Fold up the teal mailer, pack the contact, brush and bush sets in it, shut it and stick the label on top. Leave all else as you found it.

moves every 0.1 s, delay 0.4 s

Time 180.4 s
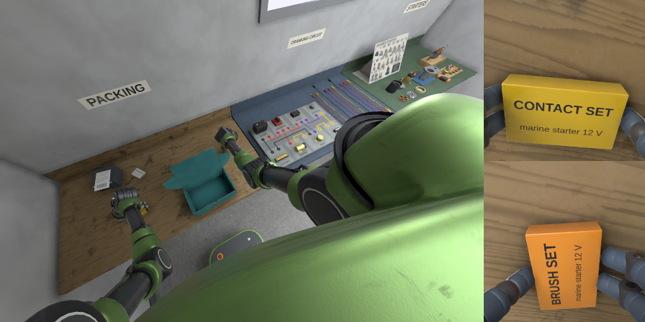C561 R482725406485598514429499429049t500469645i512537646m488533646e518639315 L359725297493599510423501436091t500554646i512446647m488447647e430652237

Lt500488500
Lm500512500
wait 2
R502488499 L500486499
R502474499 L500473499
R501460499 L500459500
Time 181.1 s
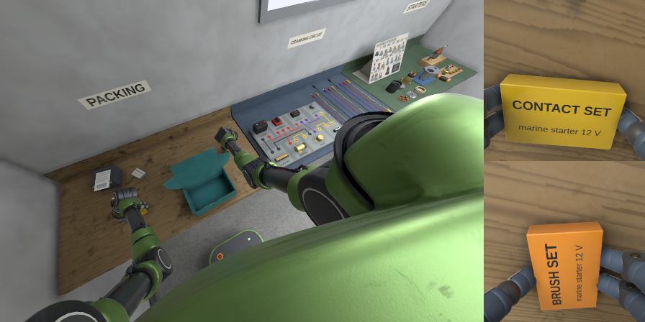C561 R482725406485598514429499429048t500470645i512535646m488533646e518639315 L359725297493599510423501436085t500549645i512447647m488447647e430652237

R501451498 L501452499
R501446498 L502445499
R503444497 L505444498
R517457485500502500500 L521457496502502501500
R532474472500505500500 L541474493504503501500
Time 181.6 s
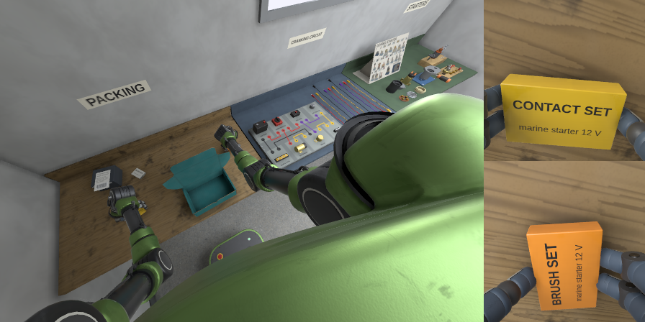C561 R482719405485598514429500429047t500470645i512535646m488533646e519641311 L359719297493599509423500436085t500549645i512447647m488448647e431652236

R546488460500507500500 L557488490506503501500
R551493456500508500500 L564493489507503501500
R553494455500508500500 L566495489507503502500
R550495455500507500500 L565496490506504502500
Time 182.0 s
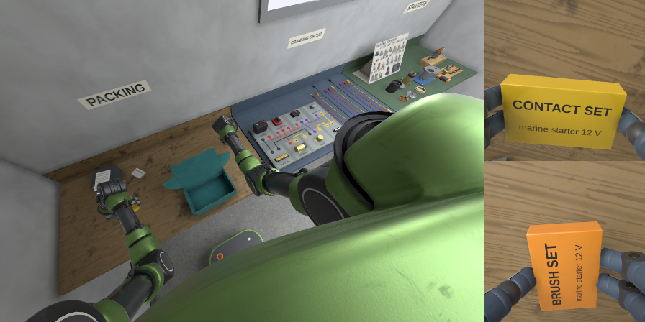C561 R483702404485598515429500430047t500470645i512535646m488533646e522643308 L360702297492599510423500436085t500549645i512447647m488448647e432653235

R543496452500507500500 L563496494506504501500
R533497448500507500500 L561496500507504501500
R520497442500508499500 L559497510507504501500
R509497437499508499500 L558498519507504501500
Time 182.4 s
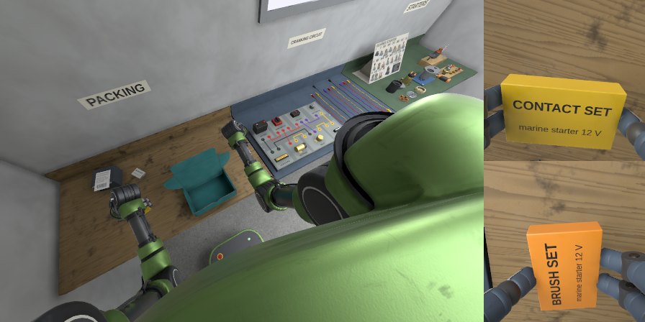C561 R498699391486598516423500436047t500470645i512535646m488533646e531651294 L379699294491598517421503439085t500549645i512447647m488448647e443655222

R501497433499508500500 L557498527507504501500
R498498436499507500500 L556499531507504501500
R499498453 L555499533507504501500
L555499534507504501500
